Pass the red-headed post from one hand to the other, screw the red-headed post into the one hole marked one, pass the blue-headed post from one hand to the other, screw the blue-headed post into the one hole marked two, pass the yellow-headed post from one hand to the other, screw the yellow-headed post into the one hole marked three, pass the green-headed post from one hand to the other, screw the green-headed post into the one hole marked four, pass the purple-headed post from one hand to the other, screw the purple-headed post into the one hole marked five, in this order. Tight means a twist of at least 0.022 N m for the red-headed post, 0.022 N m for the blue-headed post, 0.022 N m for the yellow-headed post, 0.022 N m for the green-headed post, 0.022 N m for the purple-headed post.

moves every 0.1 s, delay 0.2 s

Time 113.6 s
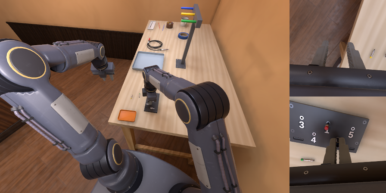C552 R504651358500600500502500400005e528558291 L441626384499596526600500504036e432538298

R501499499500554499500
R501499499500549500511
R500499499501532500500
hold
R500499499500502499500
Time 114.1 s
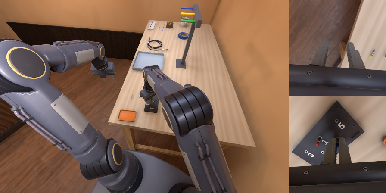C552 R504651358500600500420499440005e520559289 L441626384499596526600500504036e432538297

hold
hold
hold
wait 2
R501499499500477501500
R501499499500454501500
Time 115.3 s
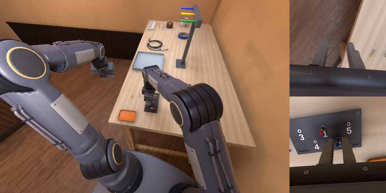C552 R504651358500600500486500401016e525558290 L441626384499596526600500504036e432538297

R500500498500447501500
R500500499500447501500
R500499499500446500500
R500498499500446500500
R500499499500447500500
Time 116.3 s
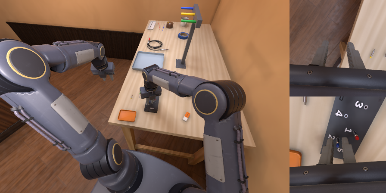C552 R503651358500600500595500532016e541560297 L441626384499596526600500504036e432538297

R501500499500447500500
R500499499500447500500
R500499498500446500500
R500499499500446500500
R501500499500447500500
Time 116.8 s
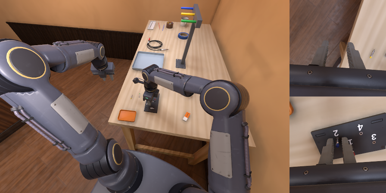C552 R503651358500600500523500597016e549564301 L441626384499596526600500504036e432538297

R501499499500447501500
R500499499500447500500
R500500498500446500500
R500500498500445500500
R501499499500446500500
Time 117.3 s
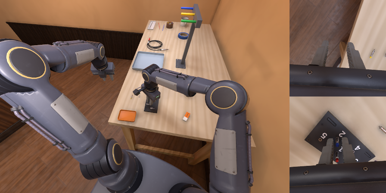C552 R503651358500600500430501572016e554568304 L441626384499596526600500504036e432538297

R500499499500446500500
R500500499500446500500
R501499499500449500500
R501499499500469501500
R501499499500489501500
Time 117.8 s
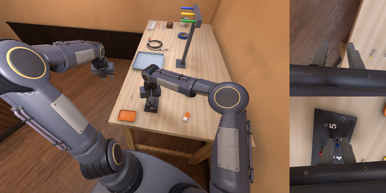C552 R503651358501600500402501479016e558572306 L441626384499596526600500504036e432538297

hold
R500499499500500500484
hold
hold
hold
hold
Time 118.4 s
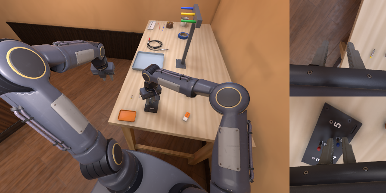C552 R504651358500600500408500461016e560574307 L441626384499596526600500504036e432538297

hold
R500499499500504500500
R500499499500523500500e499500500
R500500498501543500500
R500500498501551500500
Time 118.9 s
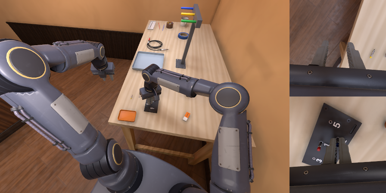C552 R503651358500600499405500467005e559574307 L441626384499596526600500504036e432538297

R500500499500553500500
R500500499499553500500
R500500499500554500500
R500500498501555500500
R500500499500553500500
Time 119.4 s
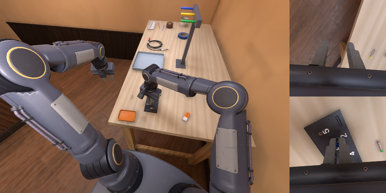C552 R504651358500600499420501560005e556570305 L441627384499596526600500504036e432538297

R500500499500554500500
R500500499500553500500
R499500499500554500500
R499500499500553500500
R499500499501553500500
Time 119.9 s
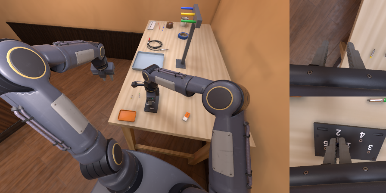C552 R504651358500600499508501600005e551565302 L441626384499596526600500504036e432538298

R500500499501554500500
R500500500500553500500e490497496
R500500500500554500500
R500500500500554500500
R500500500501554500500
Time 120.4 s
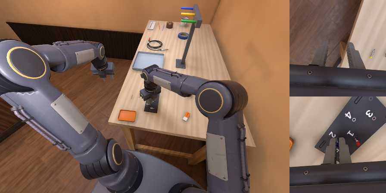C552 R504651358500600499589500546005e544561299 L441627384499596526600500504036e432538298

R500500500501554500500
R500500500501554500500
R500500500501554500500
R500500500501555500500
R501500500501554500500
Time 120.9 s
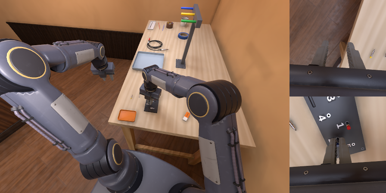C552 R503651358500600500586500449005e537559295 L441626384499596526600500504036e432538298

R501500500500554500500
R501500500500553500500
R501500499501554500500
R501500499501553500500
R501500499500554500500
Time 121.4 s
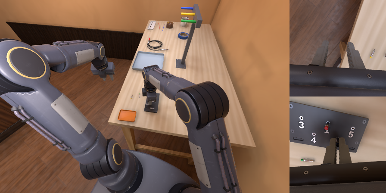C552 R503651358500600500503500400005e528558292 L441626384499596526600500504036e432538298

R501500499500553499500
R501500499500549499511
R501500499500531500500
R501500499500512500500
hold
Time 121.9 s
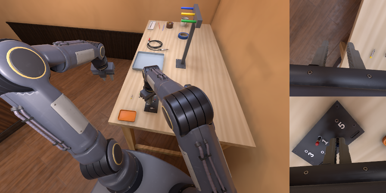C552 R504651358500600500420500440005e520559289 L441626384499596526600500504036e432538298

hold
hold
hold
R500499499501477500500
R500499499501455500500
R501499499500446500500
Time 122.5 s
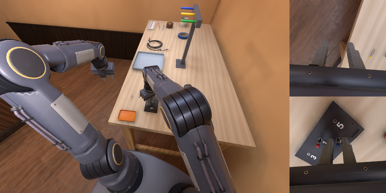C552 R504651358500600500420500440016e519560289 L441626384499596526600500504036e432538297

R501499499500445500500
R500499498500447500500
R500499498500446500500
R501499499500447500500
R501499499500447500500
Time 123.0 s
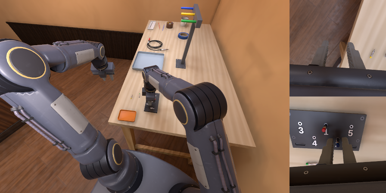C552 R504651358500600500508500400016e527558291 L441626384499596526600500504036e432538297

R500499499500446500500
R500499499500446500500
R501499499500446500500
R500499499500447500500
R500499499500446500500
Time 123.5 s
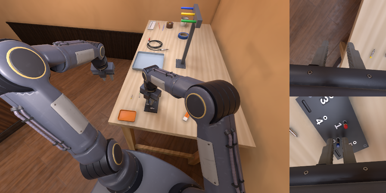C552 R503651358500600500588500453016e535558294 L441626384499596526600500504036e432538297

R501500499500445500500
R501500499500445500500
R500499498500447500500
R500499498500447500500
R501500499500446500500
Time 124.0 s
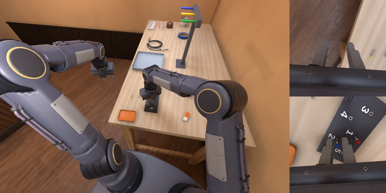C552 R503651358500600500586500550016e543561298 L441626384499596526600500504036e432538297

R501500499500446500500
R500499499500446500500
R500499499500446500500
R500499499500447500500e512510507
R500499498500446500500
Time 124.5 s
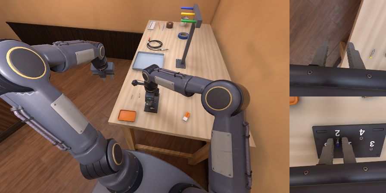C552 R503651358500600500503500600016e550564301 L441626384499596526600500504036e432538297

R501500499500447500500
R501500499500447500500
R500499499501447500500
R501499499501446500500
R501499499500446500500
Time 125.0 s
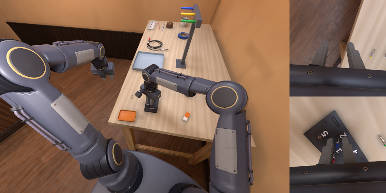C552 R503651358500600499417501556016e555569304 L441626384499596526600500504036e432538297

R501500499500446500500
R500500499500450500500
R500499499500469500500
R500499499500488500500
hold
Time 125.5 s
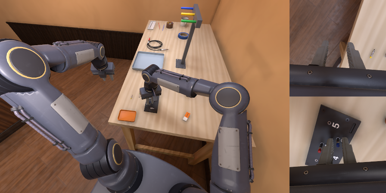C552 R504651358501600500406501465016e559573306 L441626384499596526600500504036e432538297

R500499498500500500484
hold
hold
hold
hold
hold
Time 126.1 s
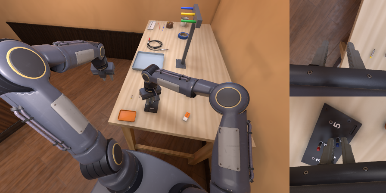C552 R503651358501600500408501461006e560574307 L441626384499596526600500504036e432538297

R500500499500504500500
R500500499500523500500e499500500
R500500499500542500500
R500500499500552500500
R500500499501554500500
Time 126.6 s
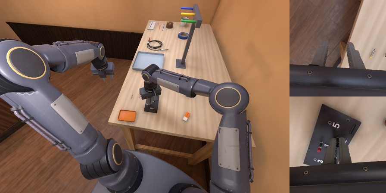C552 R503651358501600500403501474005e559574307 L441626384499596526600500504036e432538297

R500500499501554500500
R500500499500554500500
R500500499500554500500
R500500499500554500500
R500500499500553500500
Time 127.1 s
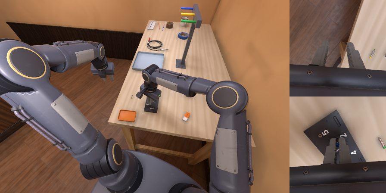C552 R503651358500600499426501567005e555569304 L441627384499596526600500504036e432538298

R500500499500553500500
R500500499501554500500
R500500499500553500500
R500500499500553500500e490496496
R500500499500554500500
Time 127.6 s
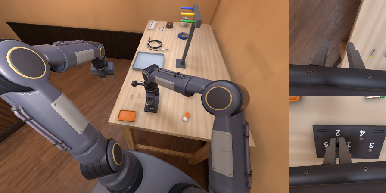C552 R504651358500600500517500599005e549564301 L441627384499596526600500504036e432538298

R500500499500555500500
R500500499500553500500
R500500499500552500500
R500500499501553500500
R500500499501555500500
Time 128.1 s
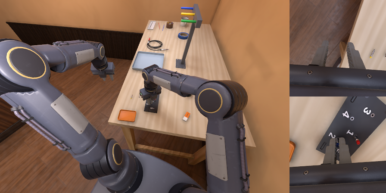C552 R504651358500600500593500538005e543561298 L441626384499596526600500504036e432538298

R500500500500553500500
R500500500500552500500
R500500499501554500500
R500500499501553500500
R500500499500553500500
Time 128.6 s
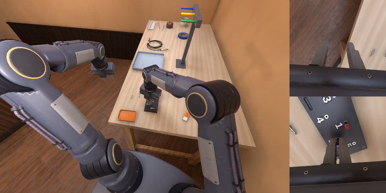C552 R503651358500600500582500442005e535559295 L441626384499596526600500504036e432538298

R500500499500553500500
R501500499501553500500
R501500499501554500500
R501500499500554500500
R500500499500553500500
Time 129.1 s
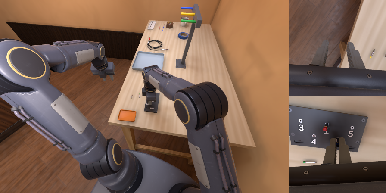C552 R503651358500600500495500400005e527558291 L441626384499596526600500504036e432538298

R500500499500549500500
R501500499500532500500
hold
hold
hold
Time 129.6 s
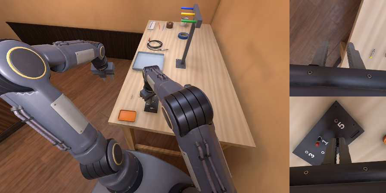C552 R504651358500600500421500439005e520559289 L441626384499596526600500504036e432538298

R501500499500500500511
hold
hold
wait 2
R500499499
R500492499
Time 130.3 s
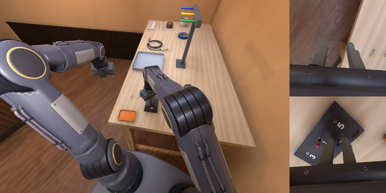C552 R504651358500600500420500440016e520559289 L441626384499596526600500504036e432538297

R500480499
R501473499501498500500
R502474499502495501500
R504480500503490502500
R507487501504486502500
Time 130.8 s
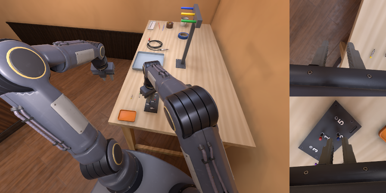C552 R504643358500600501421500438016e520557287 L441626384499596526600500504036e432538297

R508491502504483503500
R508492501505482503500
R507492501506482502500
R507492501506482502500
R508492502506482502500
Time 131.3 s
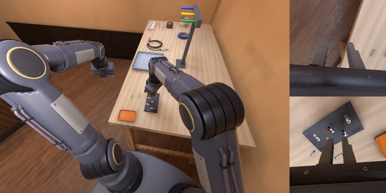C552 R507637359494600508442503419016e527551284 L441626384499596526600500504036e432538297

R509492502506482502500
R508492501507482502500
R507492501507483501500
R507492501507482500500
R508492501507482500500
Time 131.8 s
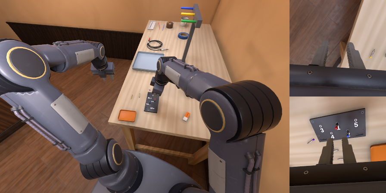C552 R511633361486598516472512405016e537546281 L441626384499596526600500504036e432538297

R508492502507483500500
R508492502508483500500
R508491501508483500500 L510502496
R508491501508483500500 L527509492
R508492501509483499500 L541514488
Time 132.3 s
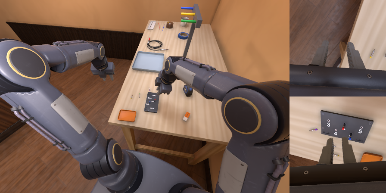C552 R515629362480595524505526403016e545543279 L441627384499596526600500504036e432538298

R508492501509483499500 L546516487
R507492501509483498500 L547517487
R508492502509483498500 L548518487
R508492501509484498500 L539520488
R508491501510484498500 L528525491
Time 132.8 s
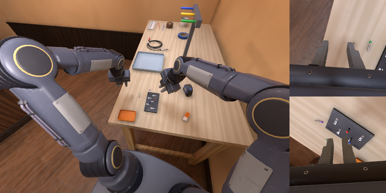C552 R519625364473591532536540416016e555541276 L464635379499596526600500504036e434538302

R506492501509486498500 L515524495
R505494501507490498500 L506519497
R503497499504494499500 L502512498
R501498498
hold
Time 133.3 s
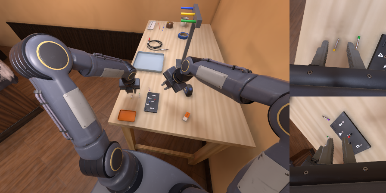C552 R522621365468587538556550434016e563541273 L474647376499596526600500504036e438541311

hold
hold
hold
L500508502500500500490
L500516504
L499518504
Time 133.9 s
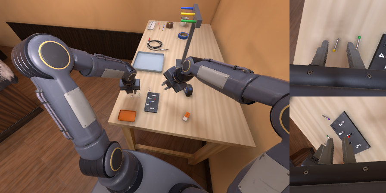C552 R522621365467586538557550435016e563541273 L474648376499596526600500504036e438541312

L500514503
L500509501
L500504500
L500501499
hold
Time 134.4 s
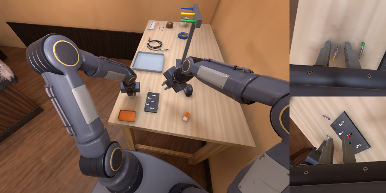C552 R522621365467586538557550435016e563541273 L474656378499597526600500504026e440544318

hold
L501499499500500500474
hold
hold
hold
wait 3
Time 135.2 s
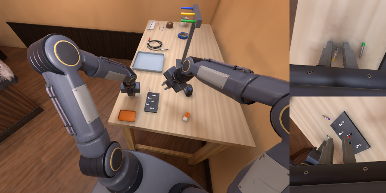C552 R522621365467586538557550435016e563541273 L474656378499597526600500504012e440545318

hold
hold
hold
L500483499
L500469499500499499500
L503466499498498498500
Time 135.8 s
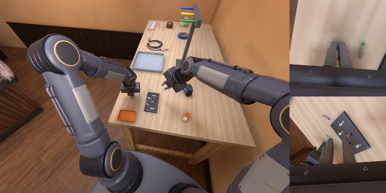C552 R522621365467587538557550435016e563541273 L474655378499597526600500504005e440545318

L506473501495497497500
L511484502491495494500
L515492502488492492500
L517496501487491491500
L517496502486491491500
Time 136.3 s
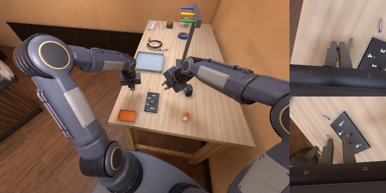C552 R522621365467586538557550435016e563541273 L478642379505598517599494511005e438542313

L517496502486491492500
L517497502486491492500
L517497501485491492500
L516496501485491493500
L517495502485491494500
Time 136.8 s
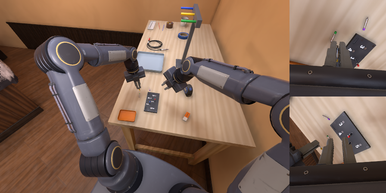C552 R522621365467586538557550435016e563541273 L487640380519598493594484531005e439548323

L517495502485492494500
L517496502485492495500
R499500501 L516496502484492495500
R491502510 L517495502483492495500
R482505521 L517495502484492496500
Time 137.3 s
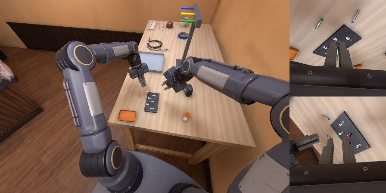C552 R522621365467586538557550435016e563541273 L496638382533589470585486550005e441557334

R477507526 L516495502484493497500
R476506527 L516494502484494497500
R481504521 L512495501487495497500
R488503513 L508497500492497498500
R494500505 L504498499
